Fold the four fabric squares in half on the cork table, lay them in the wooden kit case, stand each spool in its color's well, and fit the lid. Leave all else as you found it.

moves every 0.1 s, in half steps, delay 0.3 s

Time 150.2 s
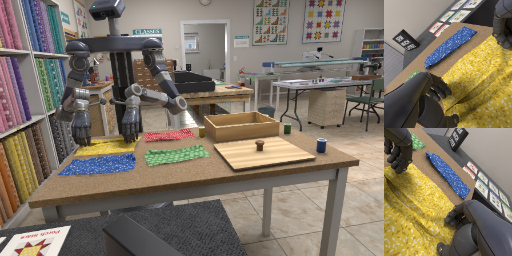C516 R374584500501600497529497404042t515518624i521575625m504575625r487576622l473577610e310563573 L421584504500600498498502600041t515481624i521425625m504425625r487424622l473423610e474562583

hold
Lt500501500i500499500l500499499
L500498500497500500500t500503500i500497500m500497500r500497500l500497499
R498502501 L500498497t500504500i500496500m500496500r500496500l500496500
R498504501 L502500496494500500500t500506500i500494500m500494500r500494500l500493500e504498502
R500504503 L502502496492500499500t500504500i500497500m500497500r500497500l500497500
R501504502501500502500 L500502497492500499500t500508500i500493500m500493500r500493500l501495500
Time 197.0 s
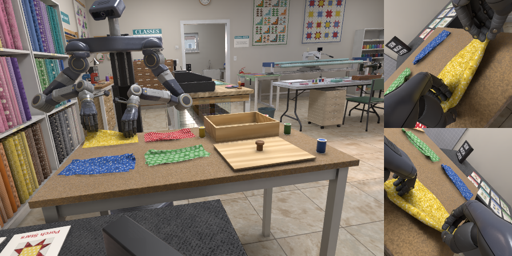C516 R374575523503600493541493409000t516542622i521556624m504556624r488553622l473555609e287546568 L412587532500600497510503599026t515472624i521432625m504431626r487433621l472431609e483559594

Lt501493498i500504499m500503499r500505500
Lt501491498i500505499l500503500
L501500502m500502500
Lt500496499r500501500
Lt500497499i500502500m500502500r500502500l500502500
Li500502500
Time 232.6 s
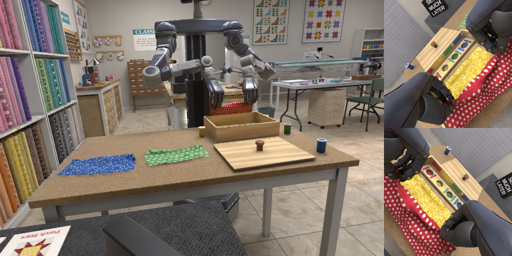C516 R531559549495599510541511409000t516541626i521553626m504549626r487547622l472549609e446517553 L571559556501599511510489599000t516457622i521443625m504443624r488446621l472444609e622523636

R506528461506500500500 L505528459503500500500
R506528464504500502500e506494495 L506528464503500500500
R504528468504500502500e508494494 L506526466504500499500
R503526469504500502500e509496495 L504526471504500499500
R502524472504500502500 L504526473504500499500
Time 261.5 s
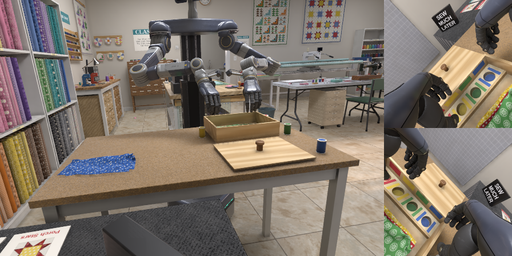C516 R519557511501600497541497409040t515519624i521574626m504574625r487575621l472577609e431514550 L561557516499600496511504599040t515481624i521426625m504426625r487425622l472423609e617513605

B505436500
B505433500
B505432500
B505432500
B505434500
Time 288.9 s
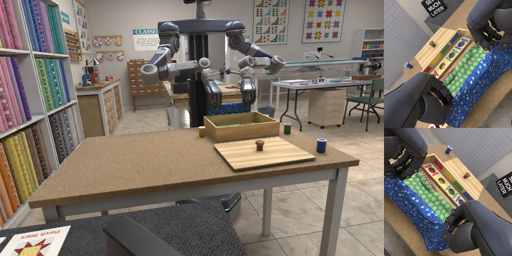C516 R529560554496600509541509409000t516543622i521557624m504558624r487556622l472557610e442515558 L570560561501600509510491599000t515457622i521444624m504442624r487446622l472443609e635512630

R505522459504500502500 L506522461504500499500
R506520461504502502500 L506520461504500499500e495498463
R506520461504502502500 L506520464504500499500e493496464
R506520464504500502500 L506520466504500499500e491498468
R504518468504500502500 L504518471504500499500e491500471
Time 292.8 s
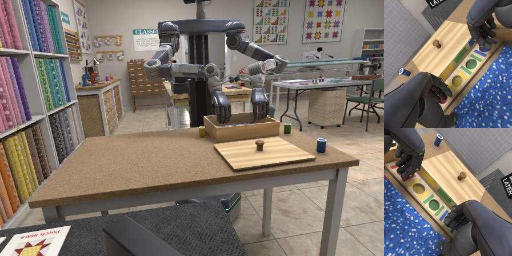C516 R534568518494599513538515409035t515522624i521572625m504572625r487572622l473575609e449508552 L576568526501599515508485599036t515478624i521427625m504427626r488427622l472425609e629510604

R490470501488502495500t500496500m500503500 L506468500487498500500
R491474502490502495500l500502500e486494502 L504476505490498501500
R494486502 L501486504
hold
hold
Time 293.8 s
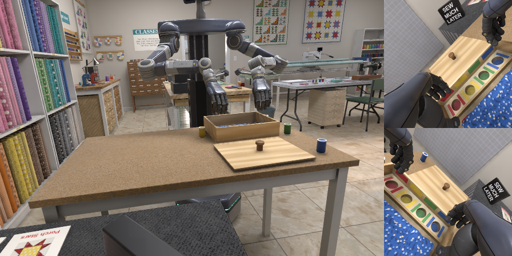C516 R531558517502600497536497407050t515514624i521579625m504579626r487579622l472582609e441508554 L578558524500600497505503600049t515485624i521421625m504421626r488420621l473418609e632511611

Lt501518497i502486498m502480499r502527451l505536460
Li501491498r501510464l503519460
Lt500504499r501501483l500503474
Ll501500492
Ll501500498
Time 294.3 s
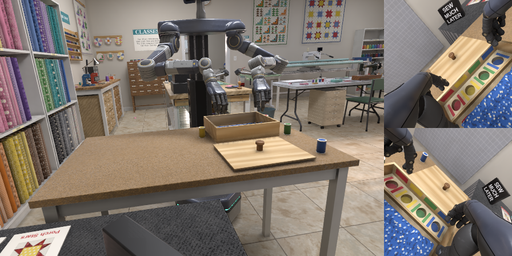C516 R531558517502600497536497407050t515514624i521579625m504579626r487579622l472582609e441508554 L578557524500600497505503600095t515508624i523398625m506398626r489459584l478458587e632511611

Ll501500498
Ri500501500
Rt500495501i500506501m500503500r500497499l500499500
Rt500486501i501515501m501512501r501479490l502487499
Rt500479499i502522499m502520500r502465472l505469489 Ll500499499
Rt501480498i502519498m502522500r502468455l506459464
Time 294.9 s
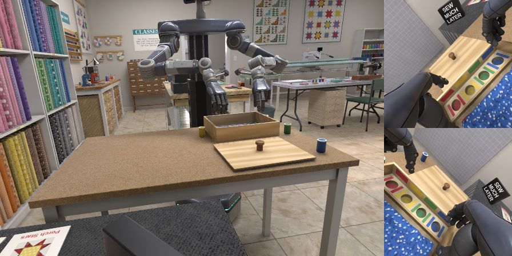C516 R531558517502600497536497407050t515514624i521580626m504579626r487579622l472582609e441508554 L578557524500600497505503600096t515512623i524395624m506394625r490460567l479462561e632511611

Rm501516499r502483458l504472457
Ri501504499r501496475l501491466
Rl501500487
Rr500500497
R494498502t500504501i500499500m500499500l500501497 L503500510t500499500i500501500m500501500
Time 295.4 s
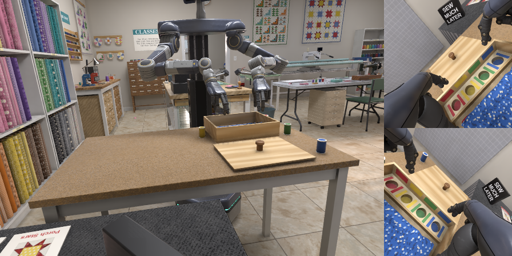C516 R531558517502600497536497407096t515489624i523605625m506604626r490540576l478538576e441508554 L578557524500600497505503600096t515512623i524395624m506394625r490460567l479461560e632511611

R483500501t500509502i500497501m500497500r500500498l500501497 L515500527t500495502i500503501m500503501r500499498l500500499
R469500500t500506501i500495501m500495500r500500499 L525500542500498500500i500505501m500505500r500500499l500501500e516496547
R460500500500502500500i500494501m500495500 L532500554t500495501i500505501m500505500e518492558
R459500501501502502500t499503500i500494500m500495500r500500501 L536500558t500495500i500505500m500504500l500500501e517490567
R457504499i500496500m500495500 L538502560503498500500t500496500i500504500m500505500
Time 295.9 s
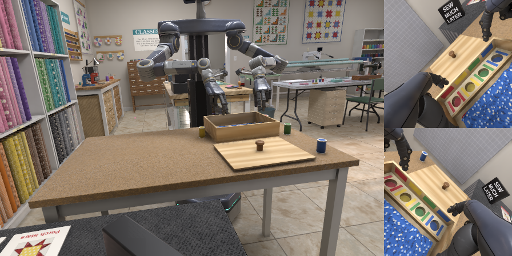C516 R528558516502600497536497407095t516494625i524604625m506605625r490540566l479539560e440508555 L580558528500600497505503600096t515509624i524397625m506396626r490460566l479461559e633511614

R456504498501502502500t500504500i500496500m500490500 L538504560t500496500i500504500m500510500
R457506499t500503500i500495500m500495500e467494517 L535506560t500496500i500504500m500505500
R462508501503502500500t500509500i500490500m500491500 L532508557502498499500t500490500i500510500m500505500
R466508500503502500500t500503500i500496500m501495500 L528508552503498500500t500495500i500504500m500505500
R472510500t500508500i500496500m501495500 L522510544503498500500t500492500i500508500m500506500
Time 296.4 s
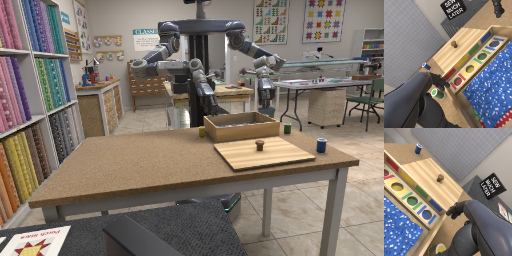C516 R518558516501600498535498406082t515499625i524596626m506596625r490540566l479539560e431508560 L589558542500600498503502600083t515503625i523404626m506404625r490460566l479461560e637509633

R479512500501502502500t500503500i500496500m500495500 L517512538t500497500i500504500m500505500
R483514501m500495500 L512514532t500497500m500505500
R486518502t500502500i500496500m500495500 L509518526t500497500i500504500m500505500
R488522502i500496500 L505522522502500499500t500497500m500505500
R491524502t500503500m500498500 L504524517t500497500
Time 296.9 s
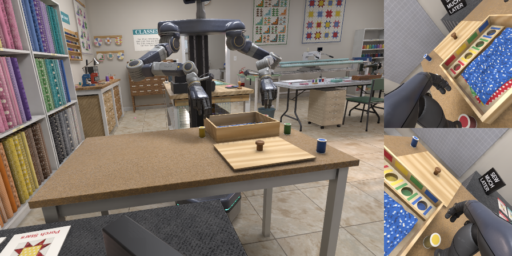C516 R509562516500600500533500406063t515508625i524586626m506585625r490540566l479539560e425508564 L597562556500600499502501600063t515492625i523415626m506414625r490460566l479461560e636506650

R493524501t500503500i500498500m500498500 L502524514t500496500i500502500
R496522501t500503500i500499500 L501522510m500502500l500500499
R498516504t500500499e501502502 L501516507t500499500m500501500
Rt500505499i500496499m500497499r500501498l500500499 Lt500499500
R498500501t500500499i500499500m500499500r500501500l501500500
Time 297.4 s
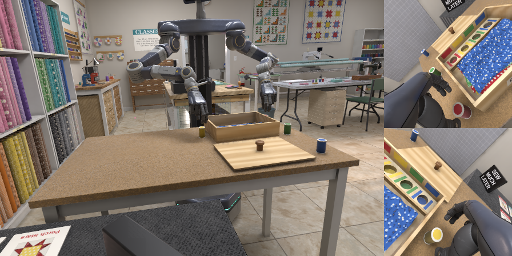C516 R507567516500600500533500405056t515510625i524581626m506581626r490540566l479539560e424510567 L598567560500600500502500600055t515489625i523419626m506419625r490460566l479461560e634506656

Rt500501500m500501500l501500500
Rr500500501
R500502500m500501500 L498502501
R502506499 L500508500
R503512497t500502500i500499500m500499500 L500514500t500498500i500501500m500501500
R502518499t500507500i500497500m500497500r500500498l500500499 L501518502t500494499i500503499m500503499r500499499l500500499
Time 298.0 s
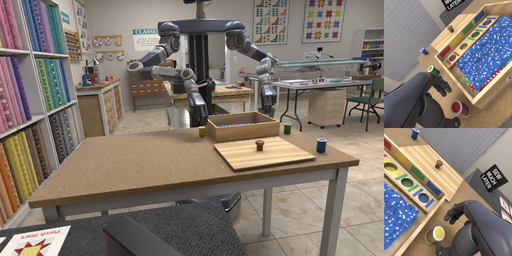C516 R507570516500600500533500406052t515513624i524580626m506580625r490541566l479539560e424511567 L598570561500600500502500600052t515487625i523420626m506420625r490460566l478461559e633507657

R500522500t500501500i500499500m500499500r500499500l499500500 L501520502t500499500i500501500m500501500r499500500l500500501
R500522500t500505500i500497500m500497500r500500499l500500499 L500520503t500495500i500503500m500503500l501500500
R500520503t500500501i500499500m500499500r500500501l500500501 L498520501t500500501i500501500m501500500r500500501l501500501
R500516503t500505500i500497500m500497500r500500499l500500499 L498518501t500495500i500503500m500503500r500500499l500500499
R498512501t500499500i500499500m500499500r500500501l500500501 L498514501t500501500i500501500m500501500r500500501l500500501
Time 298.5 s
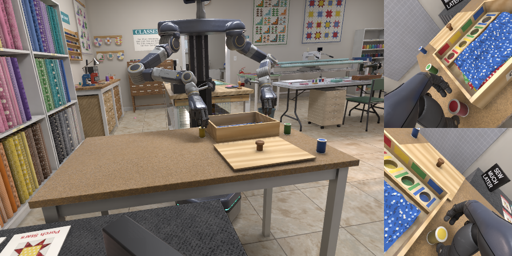C516 R507573515500600500533500406046t515517624i524578626m506579625r490540565l479539559e425513568 L599573561501600500502500600046t515483624i523422625m506422625r490460565l478461559e632508657

hold
Lr500500501
hold
L500498503l500500499
Rt500505500i500494500m500495500 Lt500494500i500505500m500505500
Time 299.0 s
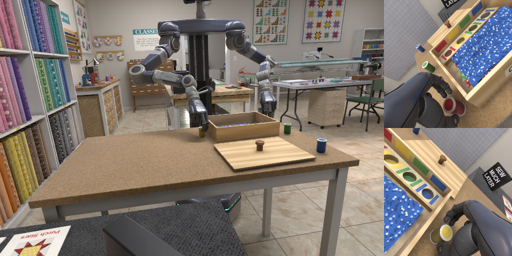C516 R508578515500600500533500406043t515518624i524576626m506576625r490540566l479539560e426515569 L599578560500600500502500600042t515482625i523424625m506424625r490460566l479461560e631511657

hold
R498500501t500505500i500494500m500495500 Li500505500m500505500
Rt500504500i500494500m500495500 Lt500495500i500505500m500505500
Rt500504500i500494500m500495500 Lt500495500i500505500m500505500
Rt500504500i500494500m500495500 Lt500495500i500505500m500505500
Rt500499500i500499500m500495500 Lt500498500i500501500m500501500
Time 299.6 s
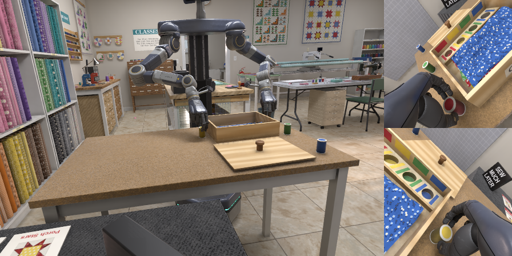C516 R508578515500600500533500406033t515522624i524569626m506571625r490540566l479539560e426515569 L599578561500600500502500600032t515477625i523429625m506429625r490460566l478461559e631510657

Ri500500499m500498500 Lt500493498i500502499m500502499r500500499
Rt500507499i499495499m500499499r500500499l500500499 Lt501489497i500504499m500504498r500500497l501500497
Rt501513497i499493498m500498498r500500497l500500497 Lt501489497
Rt501510498i499494499m500498499l501500497 Lt501489497i499506498m500506498r500500497
Rr500500497 Lr500500497l501499497
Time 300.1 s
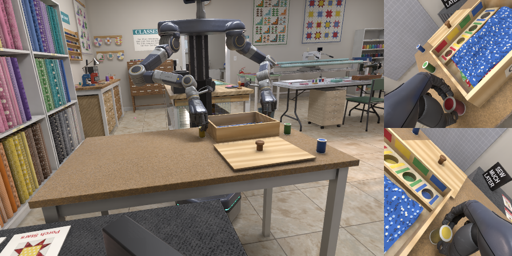C516 R508578515500600500533500405029t515522625i524566626m506565626r490540566l479539560e426515569 L599578561500600500502500600027t515474625i524432625m506432626r490460566l478461559e631510657

Rr500500497l501501498 Lt501490498i499506499r500500497
Rm500497499r500500497l500500498 Lr500500497
Ri499493498r500500497l500500498 Lr500500497l500500498
R500496503t501509498r500500497l500500498 L498494501
R498486501500496500500l500501498 L498484501500504500500r500499498l500500498
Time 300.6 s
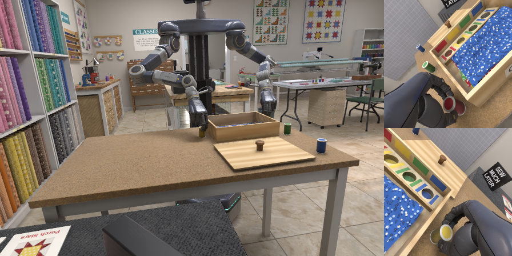C516 R508578515500600500533500405027t515524624i524566626m506566625r490540562l479540556e426515569 L599578561500600500502500600026t515474624i524433625m506432625r490460561l479460554e631510657

R498476501500494500500t501510498r500501498l500501498e489478491 L498476501500506500500
R497470500499492498500l500501498 L498472501500508500500
R498468501500492500500m500497499r500501498 L498470501500510500500r500499499l500499499
R497468503500492500500r499501499l500501499 L500466500500510500500
R498466501500490500500r499501499l500501499 L499466498500510500500e525456484
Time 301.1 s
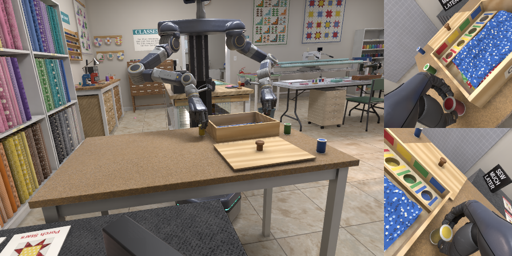C516 R507575515500600500535500406027t515524624i524565626m507566625r490540558l479540553e425513568 L599575560500600500504500600026t515474624i524433626m506432625r490460558l479460552e633508657

R497466500500490500500t501511498r499501499 L499466498500510500500r499499499l500499499
R498468501500490500500m499496499r500502499 L499468498500512500500
R498470501500490500500i499493498 L499472498500512500500
R498472501500488500500 L497474497500514500500r500499499
R498476501500488500500e491474492 L498478494498520501500
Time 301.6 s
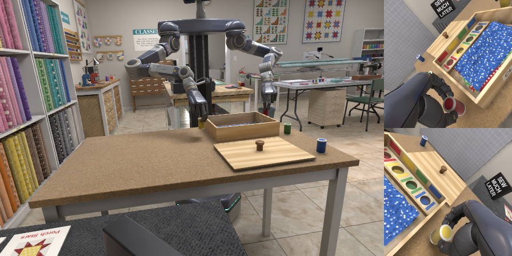C516 R507566515500600500544500410026t515524624i524565626m507566625r490542556l478542551e422506566 L599566560500600500515500599026t515474624i524433626m506432625r490458557l478459551e639497653

R499482498500484500500e491472492 L497484490500528500500
R500486497500478500500e491470492 L496486483500532500500
R503486497500474500500e492468491 L492484475500534500500
R506488498502472499500e497470490 L493484467500534500500
R509488498502472499500e501468486 L489484459500534500500
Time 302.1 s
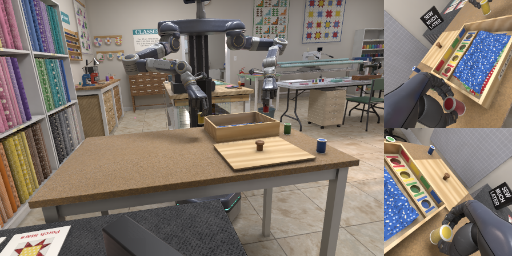C516 R507560515500600500555500417026t515524624i524565626m506565625r490543556l478542551e419500564 L598560558501600500534500594026t515474624i524433626m506433625r490457556l478458550e644483647

R510488494499472498500e506470485 L485486455500536500500
R513488494499472498500 L484488453498538501500
R515490493500470500500 L486490452498538501500
R518492493500470500500 L484494453500536500500
R518494493499472498500 L484496453500536500500
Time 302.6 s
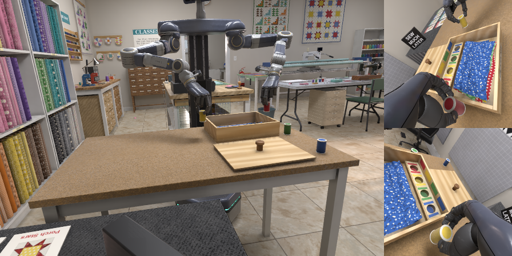C516 R509557513500600500573500432026t515524624i524565626m506565625r490543556l478542551e418491561 L596557548501600500560499580026t515474624i524433626m506433625r490457556l478458550e646475631

R516496494499472498500 L482496455500536500500
R516496494500472500500 L482498455500536500500e479520426
R517496496500472500500 L480502452499536498500e475514424
R517498496500476500500 L480504449499534498500e469516424
R519500497500478500500 L480506452500532500500e464516423
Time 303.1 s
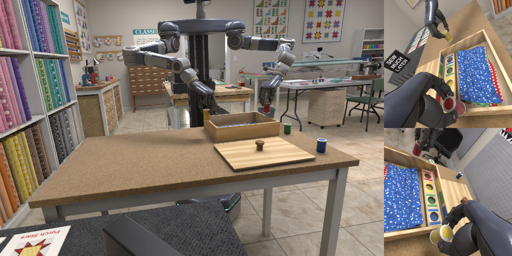C516 R515555511501600500590499457026t515524624i524565626m506565625r490543556l478542551e422489558 L591555533500600500586500552026t515474624i524433626m506433625r490457556l478458550e643485616

R520500499500478500500 L481506453500532500500e458514423
R519500497500478500500 L484506459499532498500e456512430
R519498497499480498500 L484508469499532498500e458508441
R520500499497480500500 L489510478500528500500e459508446
R521500500498480501500 L494510487500524500500e466508460
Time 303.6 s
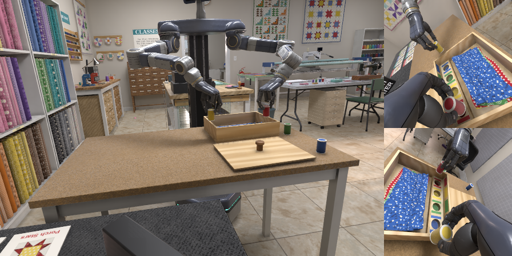C516 R520555509500600500598500478026t515524624i524565626m506565625r490543556l478542551e429492554 L586557519500600500598500522026t515474624i524433626m506433625r490457556l478458550e634489596

R523500499500482500500 L495510494497520500500e474506469
R523500499500484500500 L497514497499516498500
R521500500500484500500 L500518500500512500500
R518500500500484500500 L498520501500510500500
R517500499500484500500 L498520501500510500500
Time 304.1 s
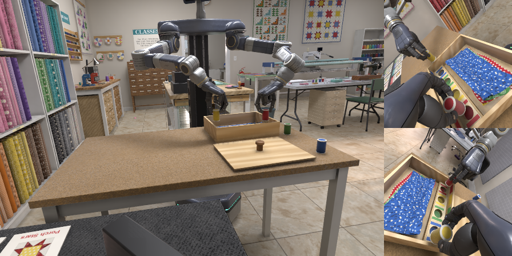C516 R526556508500600500600500496026t515524624i524565626m506565625r490543556l478542551e436494551 L584560514500600500600500498026t515474624i524433626m506433625r490457556l478458550e625491584

R518500500500486500500 L497520500500510500500
R517500501500488500500 L498520501500508500500
R516500500500490500500 L498518501499508498500t502489497
R511500501499492498500 L500512503499506498500
R505500503 L500506503500504500500
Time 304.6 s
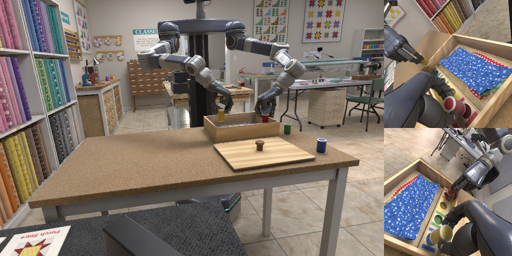C516 R531556507500600500599500511026t515524624i524565626m506565625r490543556l478542551e444495548 L584566514500600500599500488026t515474624i524433626m506433625r490457556l478458550e620493580

R500500503500498500500 L500500503
R498498501
hold
hold
L501502504
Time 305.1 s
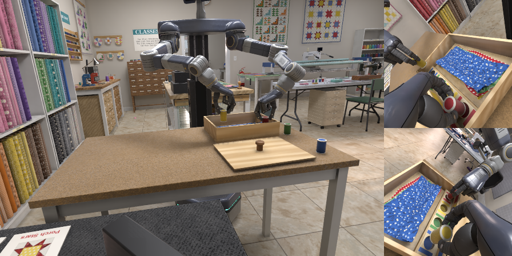C516 R533556507500600500599500516026t515524624i524565626m506565625r490543556l478542551e448496547 L584569514500600500599500484026t516474624i524433626m506433625r490457556l478458550e618495578

L501506504
L501508504
L500510503
L498512501
L497512503
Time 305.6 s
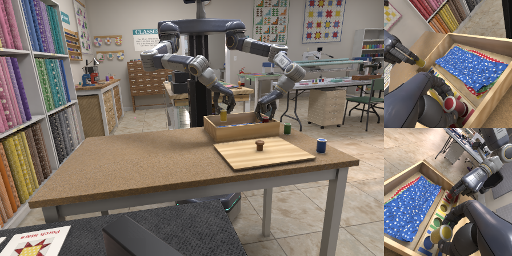C516 R533556507500600500599500516026t515524624i524565626m506565625r490543556l478542551e448496547 L585570514500600500599500485026t516474624i524433626m506433625r490457556l478458550e618495579

L498508504
hold
hold
L498498501
hold
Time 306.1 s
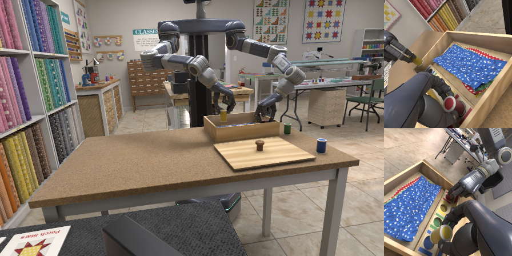C516 R533556507500600500599500516026t515524624i524565626m506565625r490543556l478542551e448496547 L585573514500600500599500484026t516474624i524433626m506433625r490457556l478458550e617497578

L497500503
hold
L498502504t500494499i499504499m500503499
Lt500499500i500501500m500501500
Lt500501500i500499500m500499500
Lt500502500i500497500m500497500
